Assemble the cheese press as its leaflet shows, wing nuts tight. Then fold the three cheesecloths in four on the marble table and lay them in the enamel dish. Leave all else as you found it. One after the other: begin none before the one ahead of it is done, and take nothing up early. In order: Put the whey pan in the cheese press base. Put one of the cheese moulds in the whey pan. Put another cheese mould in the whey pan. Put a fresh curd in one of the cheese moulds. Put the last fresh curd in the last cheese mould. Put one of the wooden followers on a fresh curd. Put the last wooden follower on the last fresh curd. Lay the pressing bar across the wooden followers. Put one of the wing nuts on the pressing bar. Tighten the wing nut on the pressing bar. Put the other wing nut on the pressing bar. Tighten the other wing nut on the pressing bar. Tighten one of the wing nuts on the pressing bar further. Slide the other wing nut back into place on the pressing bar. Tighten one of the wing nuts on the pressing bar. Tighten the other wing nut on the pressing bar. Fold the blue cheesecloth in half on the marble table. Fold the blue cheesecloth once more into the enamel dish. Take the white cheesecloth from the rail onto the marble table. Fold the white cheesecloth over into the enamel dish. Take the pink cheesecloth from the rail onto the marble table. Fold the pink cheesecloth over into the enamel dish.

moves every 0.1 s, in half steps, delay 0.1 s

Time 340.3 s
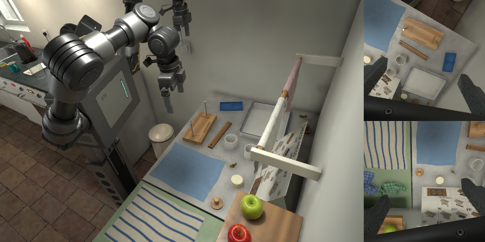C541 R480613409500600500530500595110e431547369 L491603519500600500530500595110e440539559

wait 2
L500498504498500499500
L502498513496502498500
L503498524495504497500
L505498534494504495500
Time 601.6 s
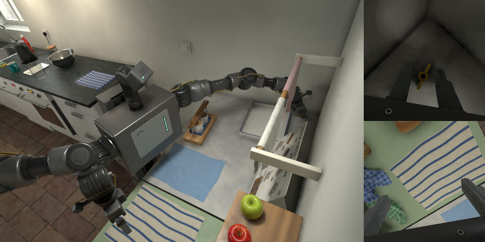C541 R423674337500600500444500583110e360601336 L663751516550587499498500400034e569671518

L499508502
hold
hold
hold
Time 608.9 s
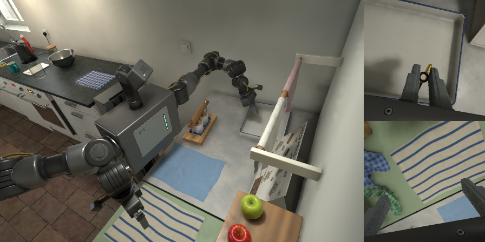C541 R437674339500600500435500576110e373600332 L583720504542587474448500414014e529665576

L513500459500506500500 B498500518
R504500500 L514500456500508500500 B498500519
R502500501500498500500 L514500453498508499500 B498500520
R504500502 L514500451498508499500 B498500521
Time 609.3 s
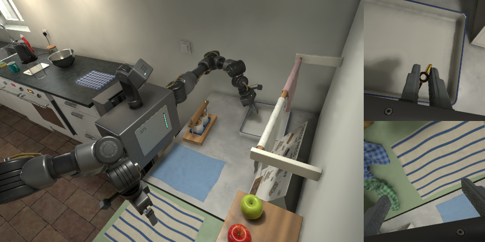C541 R444674341500600500430500572110e382600330 L583720504542587474449500414014e529664577

L514500451500508500500 B497500521
R503500499 L516500448500508500500 B497500522
R502500501 L517500446501508498500 B497500523
R502500501 L515498445501510498500 B498500524
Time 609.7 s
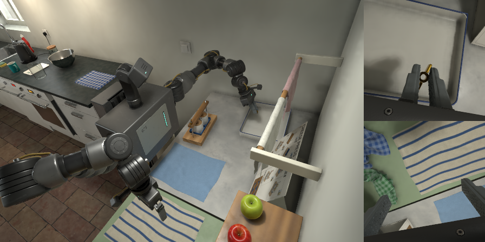C541 R451674344500600500425500567110e390600328 L583720505543587474449499414014e529663578

R504500502 L516498443500510500500 B497500524
L518500440500510500500 B497500524
R502500501500498500500 L519500438500510500500 B497500525
L519498438500510500500e541492456 B497500525
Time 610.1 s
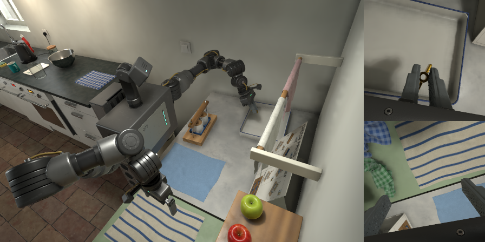C541 R458674348500600500421500561110e399600328 L583721506543587475449500414014e529663578

R503500499 L519498438500510500500e538488457 B497500526
L520500436498510499500e538490457 B497500526
L520500436498510499500e540500453 B497500526
L521498434500510500500 B497500526
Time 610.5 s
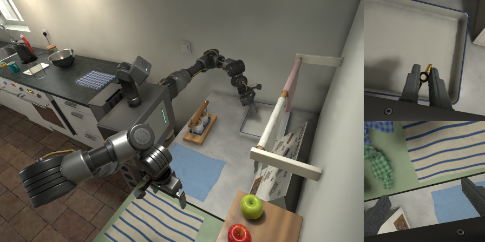C541 R465674351500600500417500555110e406600327 L583721506543587475450500414014e528662578

L519498433500512500500 B497500527
R502500501 L519500433500512500500 B497500527
L519500433500512500500 B497500527
L520498432500510500500 B497500527
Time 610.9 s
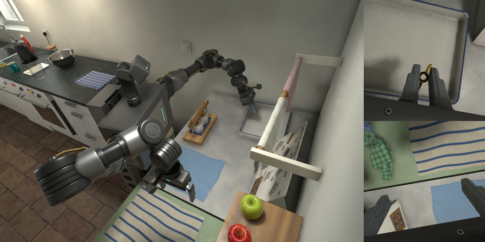C541 R473674356500600500412500548110e418599328 L583721506543587475449500414014e526662577

L522498432499510497500 B497500527
L523500431499510497500 B497500527
R498500499 L520500432500512500500 B497500526
L520498432500512500500 B497500526
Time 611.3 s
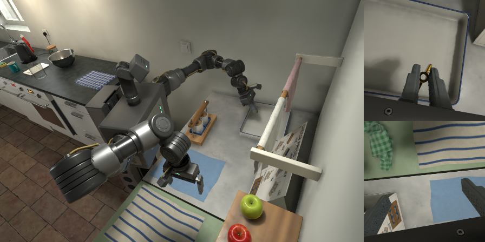C541 R480674362500600500409500541110e427599329 L583720506543586475450500414014e524662576

L520498432500512500500 B497500526
L519500433500510500500 B497500527
L518500435500510500500e532494447 B497500526
L518500435500510500500e528490451 B497500525
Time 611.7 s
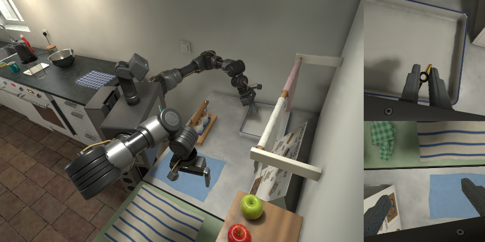C541 R486674367500600500406500534110e436599331 L583720506543587475449500414014e521661574

R498500499 L520498432498512499500 B497500525
L519500433500512500500 B497500524
R498498499 L520496436501510498500 B497500524
R498500499 L519500438500510500500 B497500523
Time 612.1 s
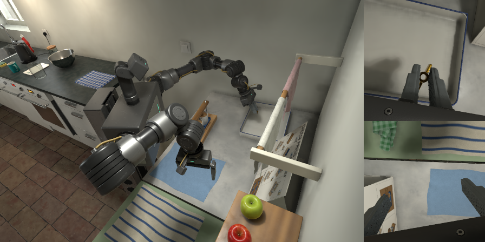C541 R492674373500600500404500528110e443600333 L583720505542587474448500414014e519660571

L518500440498510499500 B497500523
R498500499 L516500440498510499500 B497500523
R496500498 L516498443501508498500 B498500522
R496500498500502500500 L516498443500508500500 B498500521
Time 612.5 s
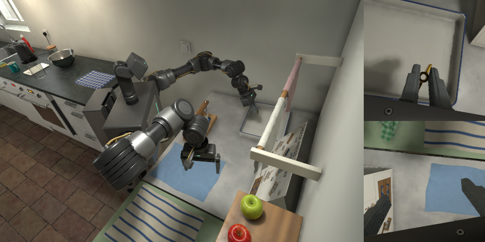C541 R496674378500600500402500521110e450600335 L583721504543587474448500414014e515660569

R497500496 L517498441500510500500 B498500520
R497500496 L515500445500510500500 B497500519
L514500448500508500500 B498500519
R496500498 L513498450500508500500 B498500518
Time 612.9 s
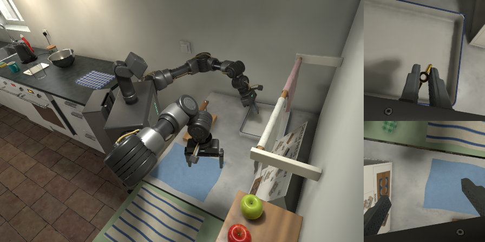C541 R499674382500600500401500517110e455600337 L584720503542587474448500415014e514660566

L514498453501508498500 B498500517
R497500496500502500500 L514500453501508498500 B498500516
L512500456500506500500 B498500515
R497498496 L511500458500506500500 B498500514
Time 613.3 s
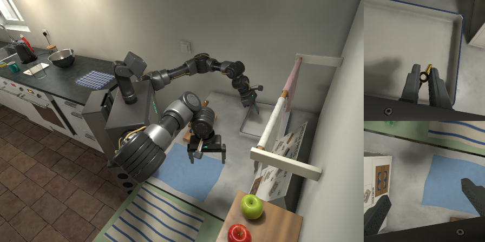C541 R502674387500600500401500513110e460600339 L584720502543587474447500415014e511660563

R497500496 L512500461500506500500 B498500513
L511498463498506499500 B499500512
R496500498 L509498466498506499500 B499500511
R497498496500502500500 L508500468500506500500 B499500510
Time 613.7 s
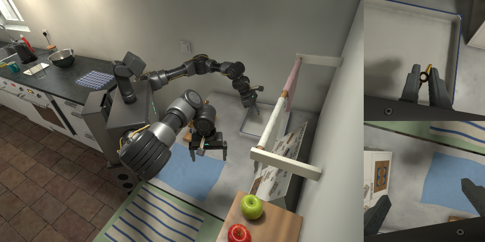C541 R503674390500600500400500509110e464601341 L584720501542587473447500415014e509659559

L506500471 B499500509
R497500496 L505498473500504500500 B499500508
R497500496 L506498476 B499500507
R497500496 L506500480500504500500 B499500506
